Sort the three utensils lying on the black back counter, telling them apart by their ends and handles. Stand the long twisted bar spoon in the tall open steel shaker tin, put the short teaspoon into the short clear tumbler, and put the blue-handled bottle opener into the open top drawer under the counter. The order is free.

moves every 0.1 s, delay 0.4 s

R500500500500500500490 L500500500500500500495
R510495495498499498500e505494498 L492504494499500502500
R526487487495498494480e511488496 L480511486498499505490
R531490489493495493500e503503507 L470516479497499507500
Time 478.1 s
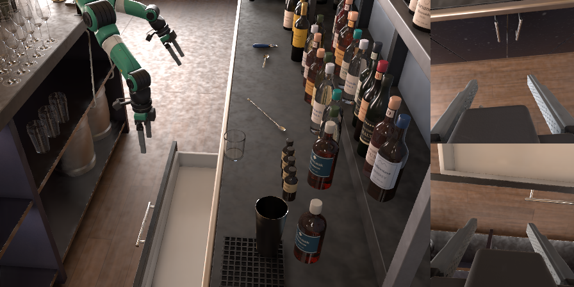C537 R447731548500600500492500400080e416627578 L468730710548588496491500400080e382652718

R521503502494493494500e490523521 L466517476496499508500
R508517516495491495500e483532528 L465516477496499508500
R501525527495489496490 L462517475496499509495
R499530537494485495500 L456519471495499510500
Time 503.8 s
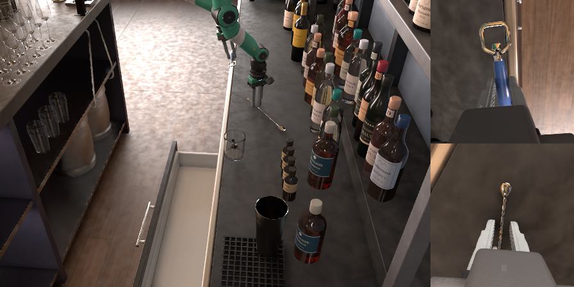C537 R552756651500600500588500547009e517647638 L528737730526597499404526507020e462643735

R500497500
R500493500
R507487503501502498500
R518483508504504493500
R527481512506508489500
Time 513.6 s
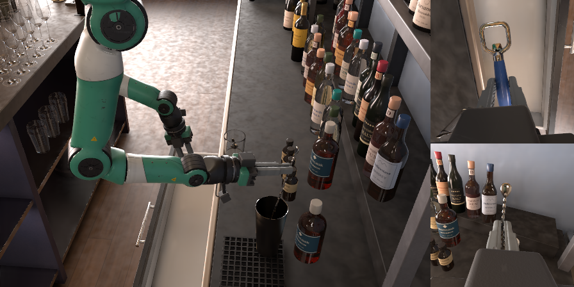C537 R556683455595520525526500403003e444645425 L487737525526597498404526508020e420643530

R501515500
hold
hold
hold
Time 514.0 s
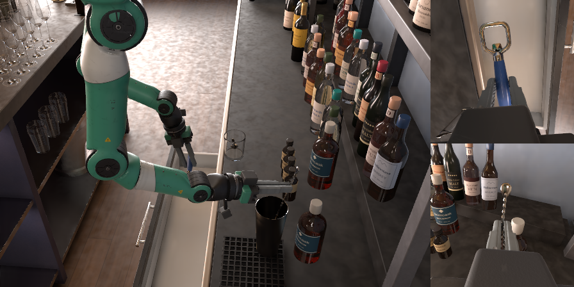C537 R557698455594525525526500403003e451646427 L487736525526597498404526508020e420643530

hold
hold
hold
R499500500
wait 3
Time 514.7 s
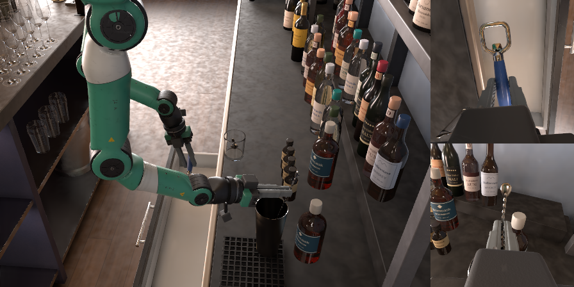C537 R557699455593526525526500403003e452646427 L487737525526597498404526508020e420643530

R500500500500500500527
hold
hold
hold
hold
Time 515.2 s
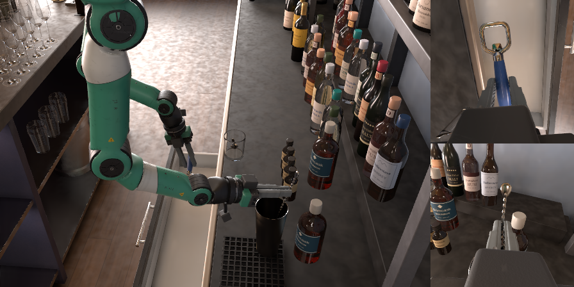C537 R557699455593525525526500403003e452646427 L487737525526597498404526508020e420643530

hold
R499499499 L500500499
R492494498 L503500495499500500500
R483488495 L505500492498500500500
R470482492 L505500492
R461479489500500501500
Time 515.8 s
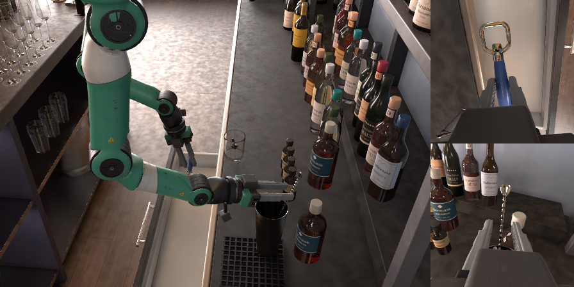C537 R557699455593525525526500403030e452646427 L487737525526597498404526508020e420643531

R452479487
R447481486
R444483485500500500500
R445483486e453471493
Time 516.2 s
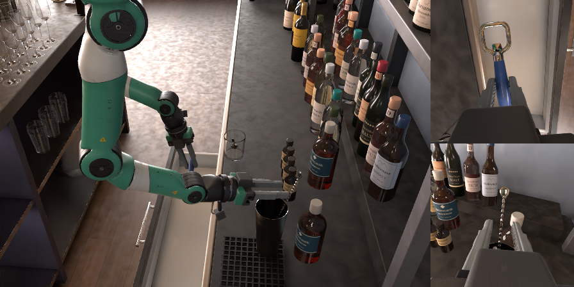C537 R548694452593526525526500403030e441644424 L488737523526597497404526508020e422644531

R454486488500500500500e463473488
R464488491500500500500e474477486
R473491492e482482485
R483494495
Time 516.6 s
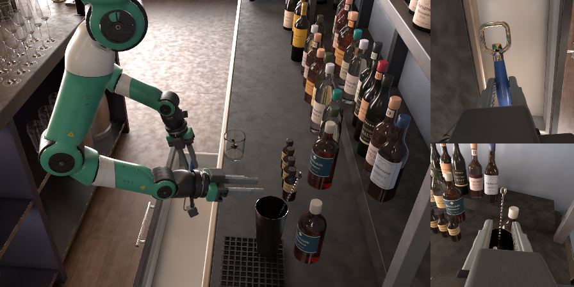C537 R529687447593528525526500403030e423634420 L488737523526597496404526508020e422644531

hold
R499499500500500500500
hold
hold
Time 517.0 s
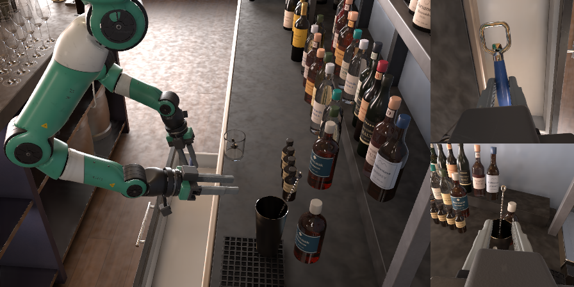C537 R518684444593528525526500403030e415627416 L488737523526597497404526508020e422644531

R500501500 L500501500
R500505500e501505499 L500505500e500505500
R500512500e501512499 L500511500e500512500
R500520500e501520499 L500520500e500520500
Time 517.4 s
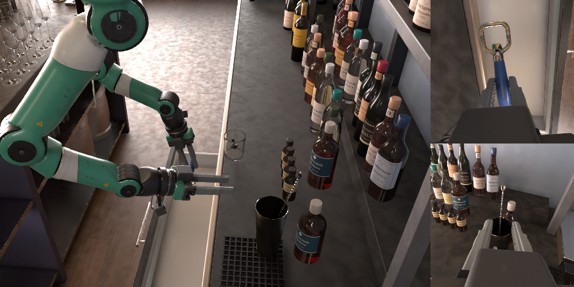C537 R517684444593528525526500403030e415627416 L488737523526597497404526508020e422644531

R500528500e502526500 L500527500e502525500
R500531500e502528500 L500530500e503527500
R500530500e502528500 L501529500e502527500
R500526500e500526500 L500527500e501526500
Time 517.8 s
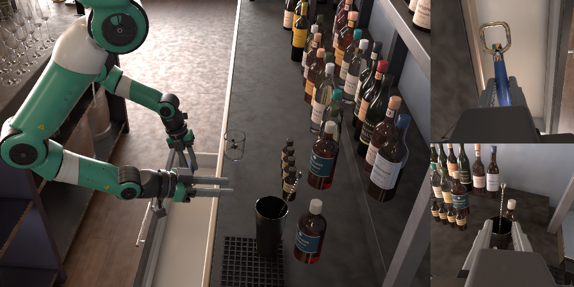C537 R517687444593528525526500403030e415631416 L488740523526597497404526508020e422647531

R500525500e500525500 L500526500e500526500
R500525500e500525500 L500525500e500525500
R500525500e500525500 L500524500e500525500
R500525500e500525500 L500524500e500525500
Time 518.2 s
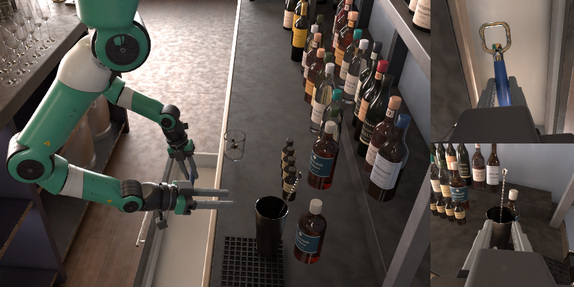C537 R517699444593528525526500403030e416641416 L488752523526597497404526508020e423656531

R500523500e499524500 L500523500e499525500
R500518500e497522499 L500518500e496524500
R500510500 L500510500
hold
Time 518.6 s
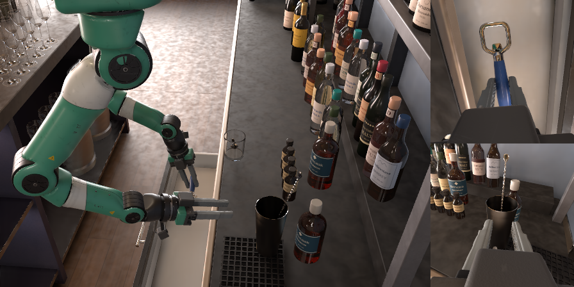C537 R517707444593528525526500403030e416649416 L488760523526597497404526508020e423665531

hold
hold
hold
L500511501501500503500
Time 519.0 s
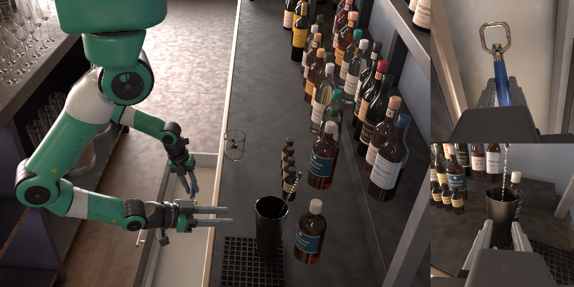C537 R517711444593528525526500403030e415655415 L488764523526597497404526508020e422672531

L500522501501500506500
L500532501501500509500
L499535500501500512500
L497534501502500514500
L497530501502500515500
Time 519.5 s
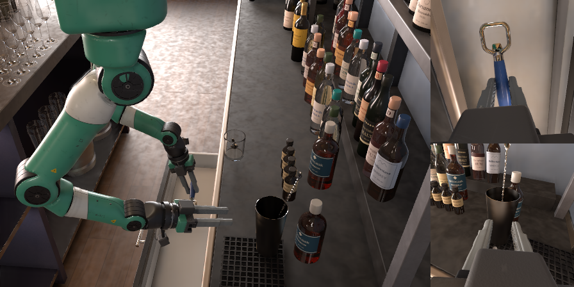C537 R517712444593528525526500403030e415655416 L488768523523597497403523508020e425672531

L496527501502500512500
L497524500501500508500
L498521500
L499517500500500502500
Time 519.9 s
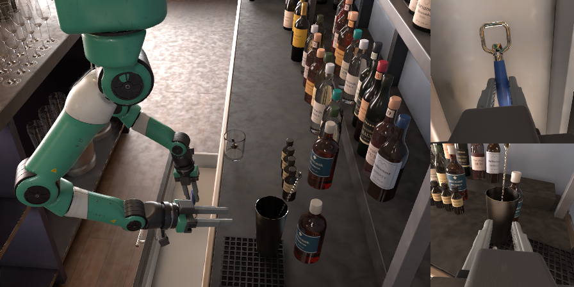C537 R517712444593528525526500403030e415655416 L487779523510600499401510508020e440675529

L499512500
L499508500
hold
hold
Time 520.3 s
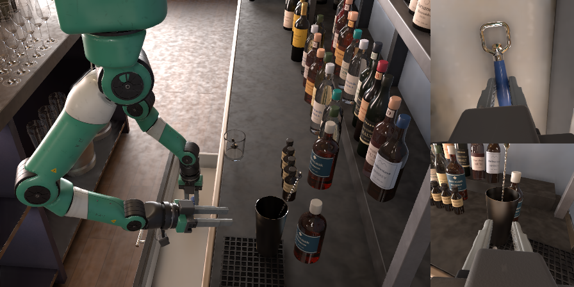C537 R517712444593528525526500403030e415655416 L487787523501600500400500508020e453675527

hold
hold
L500500500500500500530
hold
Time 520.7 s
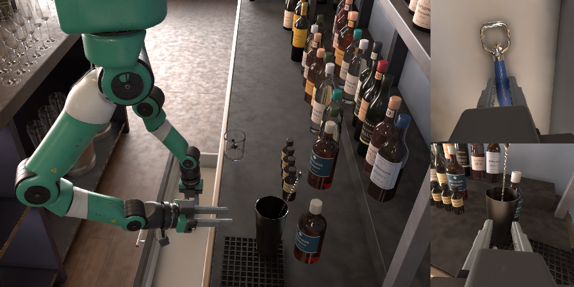C537 R517712444593528525526500403030e415655416 L486790523500600500400500508020e457674527

hold
hold
hold
hold
L500499500
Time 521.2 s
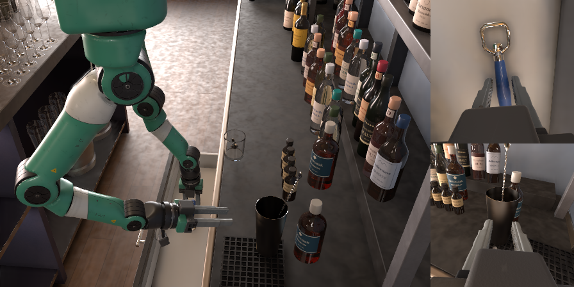C537 R517712444593528525526500403030e415655416 L486790523500600500400500508044e457674527

L500495500
L500490500
L500483500
L501478500500500497500
L503475500499500491500
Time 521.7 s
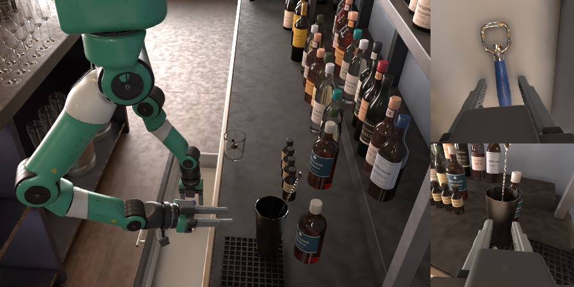C537 R517712444593528525526500403030e415655416 L487789523500600500400500508050e456675527

L504472500498500487500
L505466500498500485500
L505459499498500485500
L504453499498500484500
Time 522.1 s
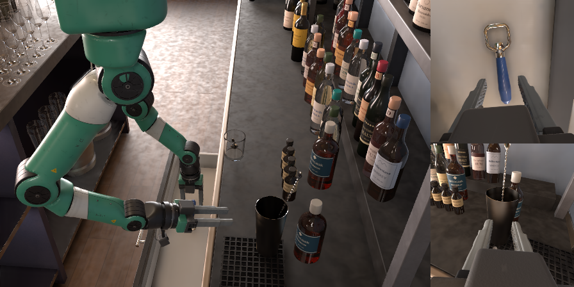C537 R517712444593528525526500403030e415655416 L487782523504600500400504508050e444675528

L503451500498500484500
L502452500498500485500
L501462500499500489500
L501478500
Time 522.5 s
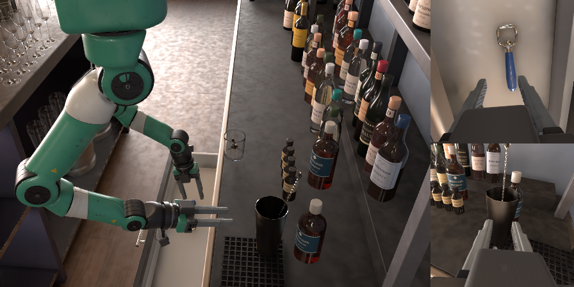C537 R517712444593528525526500403030e415655416 L489769523521598497403522508050e426673531

hold
hold
hold
hold
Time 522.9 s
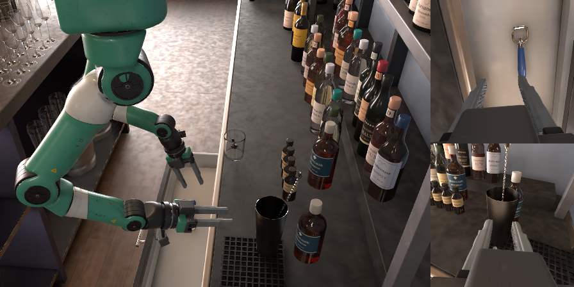C537 R517712444593528525526500403030e415655416 L489755523535594496407535508050e414668532

hold
hold
hold
hold
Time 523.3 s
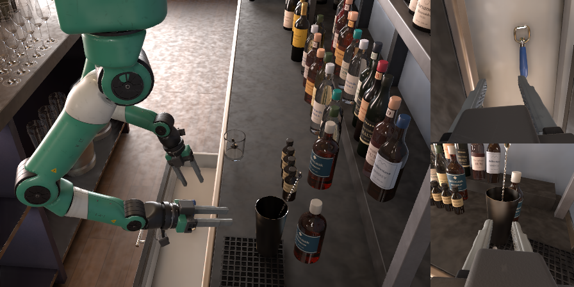C537 R517712444593528525526500403030e415655416 L489754523535594496407535508050e414668532

hold
hold
hold
hold
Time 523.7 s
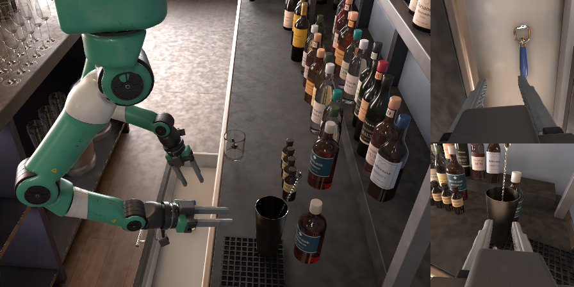C537 R517712444593528525526500403030e415655416 L489754523535593496407535508050e414668532

done
